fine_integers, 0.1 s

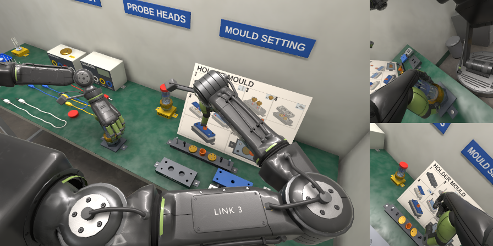R 466 -291 225, 0 0 -100, 100 5 0, 28, tips 16 17 106, 16 76 108, 6 44 74, -10 41 66, -21 39 59. L 416 70 60, -1 0 -100, 45 89 -1, 49, tips 16 -19 124, 21 -83 125, 3 -82 125, -13 -75 121, -28 -77 110. Camera -38 -373 738, 65 20 -73, 31 -95 2
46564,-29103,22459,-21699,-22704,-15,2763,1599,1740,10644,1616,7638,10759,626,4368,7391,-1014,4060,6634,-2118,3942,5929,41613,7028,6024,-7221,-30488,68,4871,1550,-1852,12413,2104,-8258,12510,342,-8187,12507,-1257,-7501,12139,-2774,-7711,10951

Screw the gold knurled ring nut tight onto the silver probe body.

46582,-29118,22444,-21690,-22702,-18,2779,1594,1736,10642,1632,7682,10761,627,4370,7402,-1022,4065,6579,-2144,3982,5896,41754,7042,5824,-13760,-28123,30,3411,1618,-3034,12220,2084,-7317,12437,377,-7597,12415,-1259,-7486,12138,-2768,-7695,10952
